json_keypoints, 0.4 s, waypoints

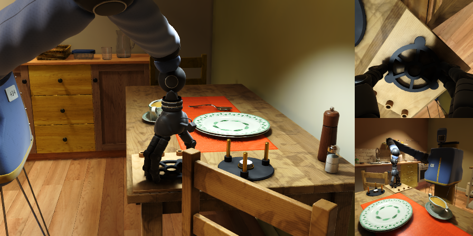R 615 -236 780, 0 0 -100, -84 -54 0, 126, tips 0 -75 177, 15 73 178, -15 73 178. Base. Camera 430 -1298 1254, 18 94 -29, 98 -18 1
{"arm": {"points": [615.1, -236.4, 899.9, 676.6, -196.5, 780.1, 553.9, -275.2, 779.6], "thumb": [0.0, -75.2, 176.7], "index": [15.2, 72.7, 177.7], "middle": [-15.2, 73.3, 178.0]}, "base": [0.0, 0.0, 0.000]}

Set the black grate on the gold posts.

{"arm": {"points": [615.3, -236.4, 899.9, 667.6, -202.3, 780.1, 563.1, -269.3, 779.7], "thumb": [0.0, -54.1, 178.6], "index": [15.2, 53.6, 179.8], "middle": [-15.2, 54.4, 179.5]}}
